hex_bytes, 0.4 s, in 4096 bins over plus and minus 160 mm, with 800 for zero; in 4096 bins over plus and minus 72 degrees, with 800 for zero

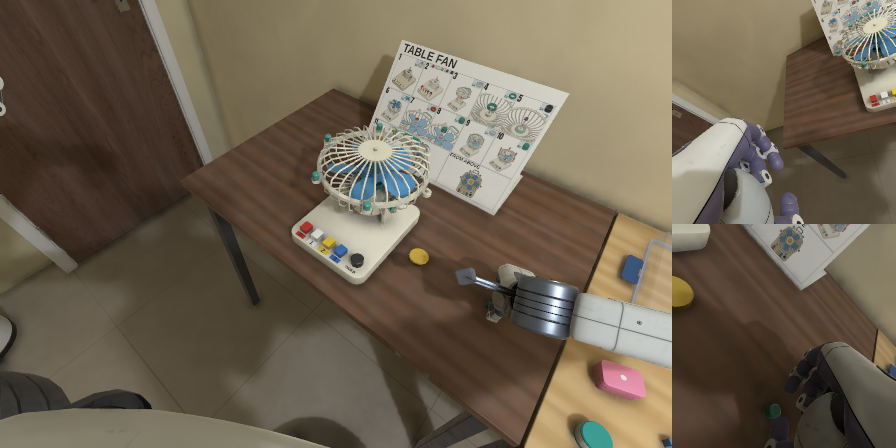R 314 609 300, 1 100 0, 44 0 90, 14, tips 17 26 106, 17 68 108, 6 43 74, -10 40 66, -22 39 60. L -364 201 274, 0 100 0, -29 0 -96, 14, tips 17 -26 106, 17 -68 108, 6 -43 74, -10 -40 66, -21 -39 60. Base. Head 17 50. Camera 629, 0 77 64, 100 0 0

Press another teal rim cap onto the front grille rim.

8048008AB800800800DA8800800800800800800800800800800800800800800800800800800800800800D91800800800800800800800800800800800800800800800800800800800800
